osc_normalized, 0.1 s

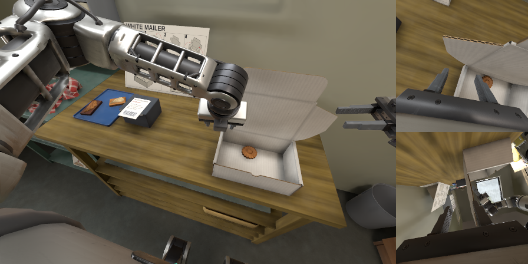R 531 -277 169, -4 97 -26, -100 -4 0, 50. L 449 55 127, 47 5 -88, 12 -99 1, 61. Base. Head 17 48. Camera 115 23 454, 64 19 -74, 29 -96 0

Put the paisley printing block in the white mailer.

[0.000, 0.000, 0.000, 0.000, 0.000, 0.000, 0.10, -0.005, 0.150, 0.003, -0.004, 0.003, 0.030, -0.11, 0.000, 0.000, 0.000, 0.000, 0.000]
